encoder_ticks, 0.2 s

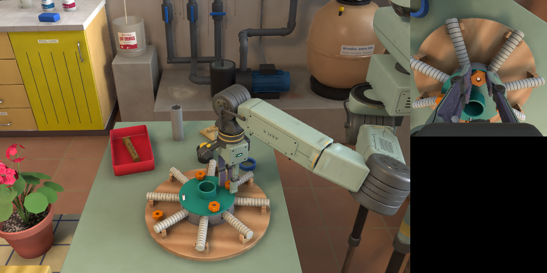R joints -80 102 73 117 71 99 -68, 611 137 87, 0 0 -100, -47 88 0, 26. Torso joints 608. Base. Camera 626 929 775, 5 -83 -56, -100 -4 -2
1134,3212,2877,3378,2857,3175,1275,26,608,0,0,2048

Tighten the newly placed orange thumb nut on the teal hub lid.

1136,3213,2878,3377,2856,3174,1604,16,608,0,0,2048
